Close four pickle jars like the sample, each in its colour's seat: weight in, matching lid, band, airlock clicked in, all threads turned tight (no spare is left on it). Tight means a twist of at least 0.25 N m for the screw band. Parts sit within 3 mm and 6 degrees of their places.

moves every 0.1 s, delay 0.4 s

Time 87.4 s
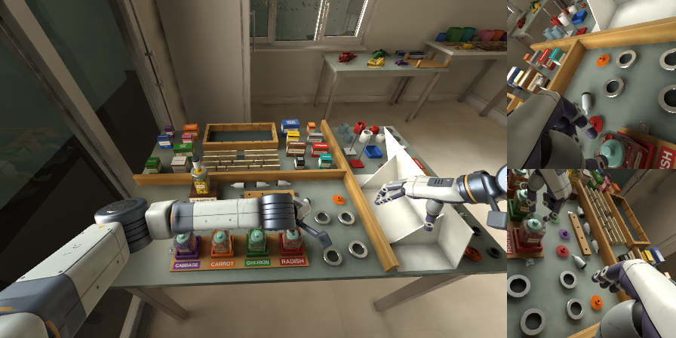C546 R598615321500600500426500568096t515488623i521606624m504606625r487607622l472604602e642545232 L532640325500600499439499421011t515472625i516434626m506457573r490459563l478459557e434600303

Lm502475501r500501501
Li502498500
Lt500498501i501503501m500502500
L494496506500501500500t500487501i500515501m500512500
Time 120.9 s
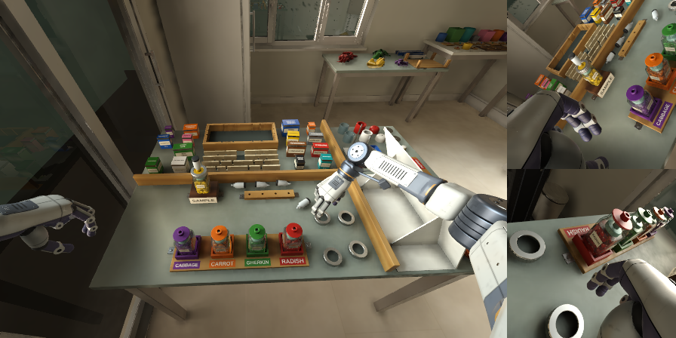C546 R567656352500600500416500446072t515503624i524590625m506590626r490540566l478539559e611586295 L412600296500600500454500411026t515474624i523433625m506433625r490460566l479461560e367542201

R500518500t500512500i500487500m500488500
R500509500500500500500t500510500i500495500m500495500
R500503500t500506500i500497500m500497499
Rt502524496i499489499m500489497r500500498l501500498
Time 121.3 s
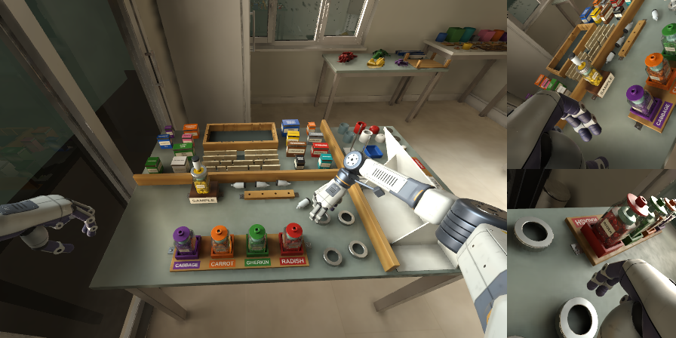C546 R567667352500600500416500446070t515504624i524589625m506589626r490540566l478539559e607591296 L412600296500600500454500411026t515474624i523433625m506433625r490460566l479461560e367541201

Rt503539489i498480496m500480494r500500497
Rt504544486i498478495m499478493l501500497
Rt504545485i498475494m499475492r500500497
Rr500500497l501500498
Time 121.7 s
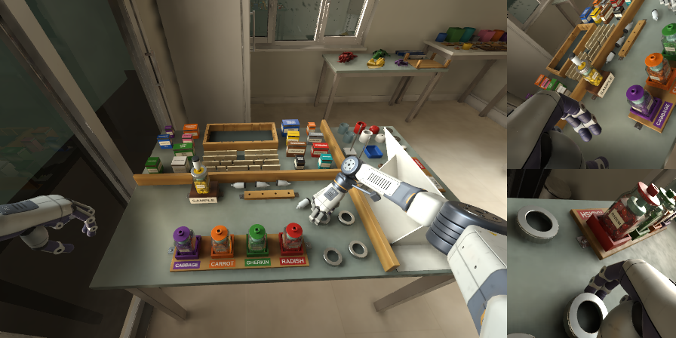C546 R567672352500600500415500447054t515512625i524580625m506581626r490540566l478539559e604593297 L412600296500600500454500411026t515474624i523433625m506433625r490460566l479461560e367542201

R496495502500498500500t504543486m500476493l500500498
R488485507500493500500t503539488i498478495m500479494r500500497l500500498
R475475510500487500500t502533492i498482497m500482496l500500498e484488519
R463470510500482500500t501527494i498485498m500485497r500501497l500501498e477486523
R455469507500480500500t501523496i498488499m500487498l500501498e473487524
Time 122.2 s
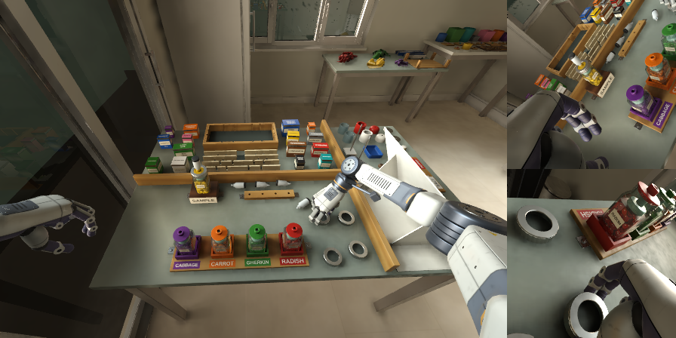C546 R567672352500600500416500447050t515514625i524578625m506580625r490540562l479539556e604593297 L412600296500600500454500411026t515474624i523433625m506433625r490460566l479461560e367541201

R451470502500479500500t501520497i498489499m500489498r500501498l500501498
R451472498500478500500t501518497
R450474495499478500500t501523496i499488498m500488497r499501499l500501499
R450476493499478499500t502532493i499483497m500483496
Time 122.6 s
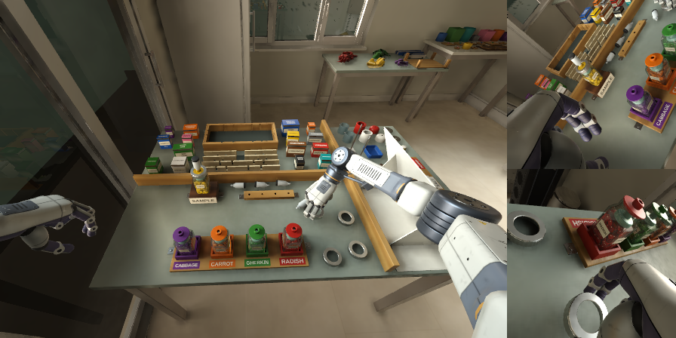C546 R558664355500600500425500434051t515513625i524578625m506580625r490540559l479540553e599589302 L412600296500600500454500411026t515474624i523433625m506433625r490460566l479461560e367541200

R449477490500479500500t504542488i498478495m500479493r499501499e465490516
R448478487500478500500t504544486i497477495m499477493r500502499e464489514
R450480485500479500500i497478495m499478493e463491512
R449482483500478500500t504542487i498479495m499479493e459493510
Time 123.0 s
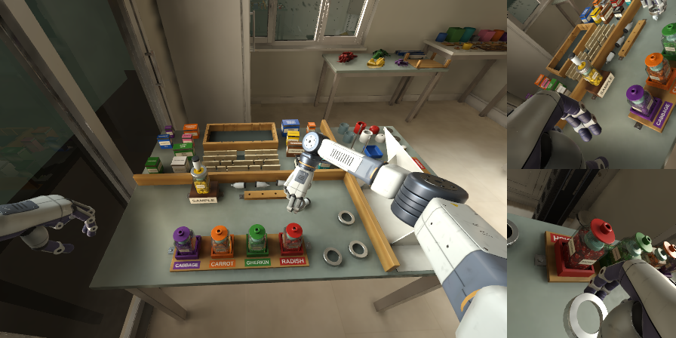C546 R538652355500600500448500414052t515513624i524578626m506580626r490541557l478541551e587586311 L412600296500600500454500411026t515474624i523433625m506433625r490460566l479461560e367541201

R449482482500479500500t503538489i498480495m500481494e458492508
R450484480500479500500t502533492i498483496m500483495e457488507
R450485477499478500500t502527494i498486497m500486496e456484504
R451488474499478500500t502524496i499488498m500488497e455487501
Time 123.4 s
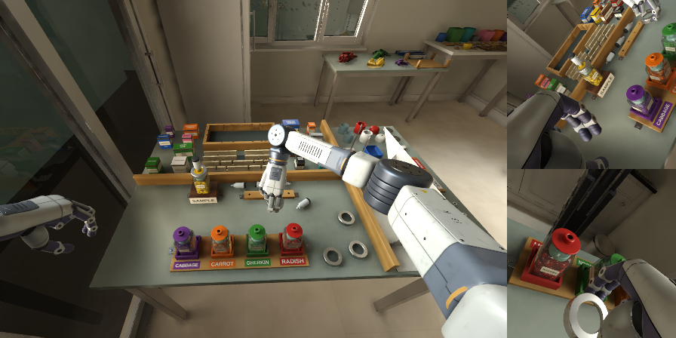C546 R518643350500600500477500403050t515513624i524578626m506579626r490543556l478542551e572582316 L412600296500600500454500411026t515474624i523433625m506433625r490460566l479461560e367541201

R452491471500478500500t501522497i499489499m500489498e456492497
R455496467500479501500t501523496e458498495
R461501463500479501500t501528495i499487498m500487497
R472509467500483500500t502534492i498483497m500484495
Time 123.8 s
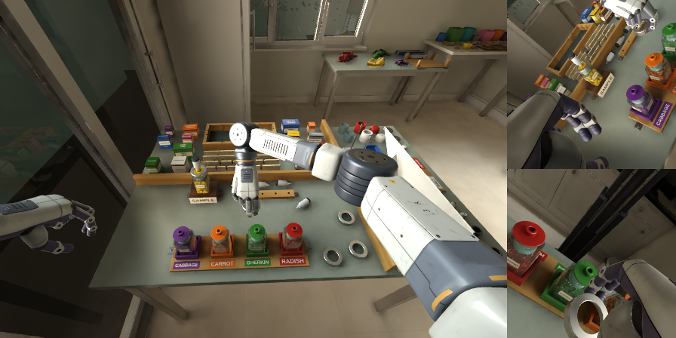C546 R498636341500600500507500400051t515513624i523578625m506579625r490543556l478542551e555577319 L412600296500600500454500411026t515474624i523433625m506433625r490460566l479461560e367542200

R484516478500489500500t503540489i498480496m500480494
R494516490500495500500t503542488i498479495m500479494
R499510497
Rt503540489m500480494
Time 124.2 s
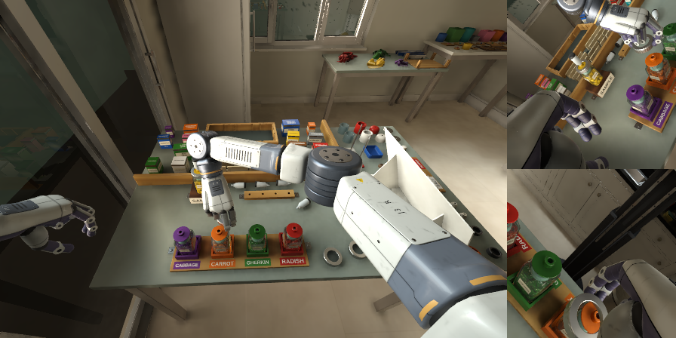C546 R480635329500600500536500407051t515512624i524578626m506579626r490543556l478542551e539575317 L412600296500600500454500411026t515474624i523433625m506433625r490460566l479461560e368541201

Rt503537490i498482496m500482495
Rt503533492i498484497m500484496
Rt502528495i498487498m500487497
R502501500t502526495i498488498m500488497
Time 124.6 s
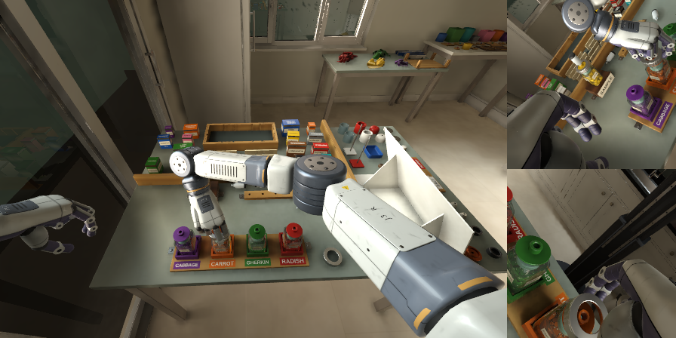C546 R475640322500600500546500411050t515513624i524577625m506579625r490543556l478542551e533579315 L412600296500600500454500411026t515474624i523433625m506433625r490460566l479461560e367541201

R503503499t502525496
R502508499t502524496i499488498m500488497
R501512499t502527495i499487498m500487497
R500510500t503533493i498484497m500485496
Rt503538490i498482496m500482495
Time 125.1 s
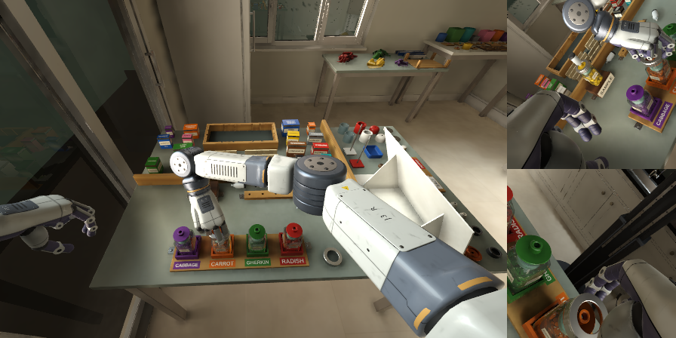C546 R475640322500600500546500411051t515512624i524578625m506579626r490543556l478542551e534579315 L412600296500600500454500411026t515474624i523433625m506433625r490460566l479461560e368541201

Rt504540489i498480496m500481494
hold
Ri498481496
R500501500500507500500t503537490i498482496m499482495
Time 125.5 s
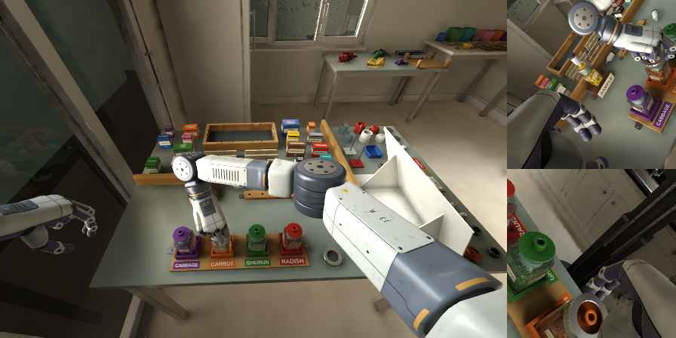C546 R476644322500600500546500411051t515512624i524578625m506579626r490543556l478542551e534581314 L412600296500600500454500411026t515474624i523433625m506433625r490460566l479461560e367541201

R500501500500520500500t503534492i498483497m499483496
R500501500500535500500t503531493i498485497m499485496e526507504
R500501500500547500500t503529494i498486497m500486496
R500502500500554500500t502527495i498487498m500487497
R500501500500555501500t502526495e554515500
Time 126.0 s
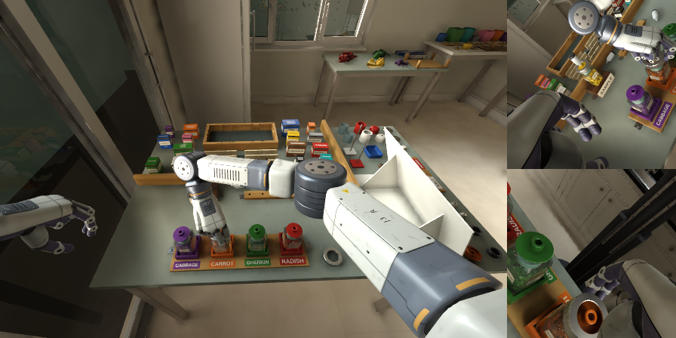C546 R476644322500600500540500408051t515513624i524577625m506579625r490543556l478542551e534581314 L412600296500600500454500411026t515474624i523433625m506433625r490460566l479461560e368541201

R500501501500556501500t502527495
R500501501500556501500t503529494i498485497m500486496e554509495
R500502501500556500500t503532493i498483497m500484496
R500502501500555500500t503535492i498482497m500483496
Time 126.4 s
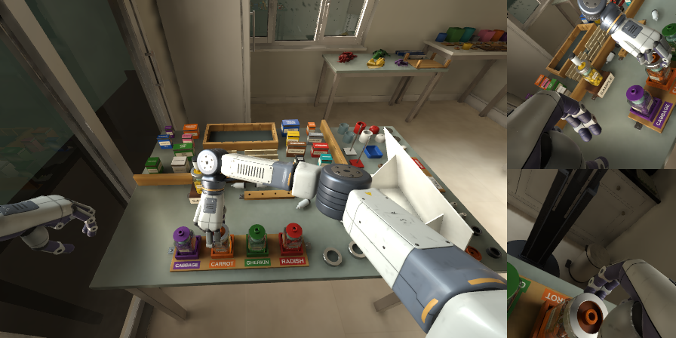C546 R476644322501600500477500403051t515513624i524578625m506579625r490543556l478542551e548585316 L412600296500600500454500411026t515474624i523433625m506433625r490460566l479461560e367541201

R500501501500553501500t503536491i498481496m499482495
R500501501500550501500e529508489
R500502501500548501500i498482496
R500502501500548500500t503535491
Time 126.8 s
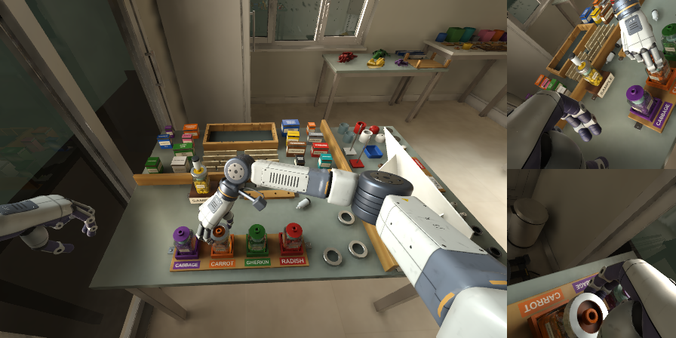C546 R475644322501600500417501445051t516513624i524578625m507579625r490543556l478542551e568589314 L412600296500600500454500411026t515474624i523433625m506433625r490460566l479461560e367542201

R500501501500548500500
R500502501500551500500
R501502501500553500500t502534492m500483496
R501501501500556500500
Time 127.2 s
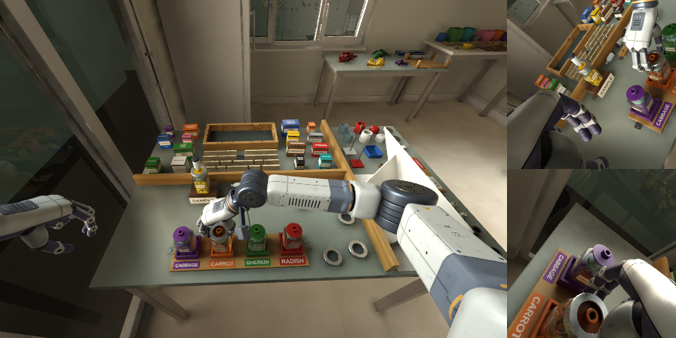C546 R475644322500600500401500510051t516513624i524578625m506579625r490543556l478542551e580592310 L412600296500600500454500411026t515474624i523433625m506433625r490460566l479461560e367542201

R501501501500556499500t502533493i498483497m500484496
R501502500500552499500t502532493i498484497
R501502500500546499500t502528495i498486498m500486497e458518488
R501501500500534499500t501513499i499493499m500494499
